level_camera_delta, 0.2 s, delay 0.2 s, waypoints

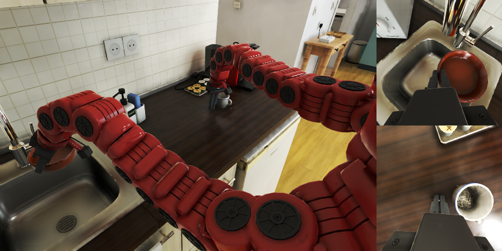R 117 546 935, -8 98 19, 92 0 39, 2. L -403 455 447, -57 81 13, 6 -12 99, 7. Camera 1459, 1 57 82, 100 -1 0

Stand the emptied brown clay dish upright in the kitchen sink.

R501485500500500500504 L500499500500500500493
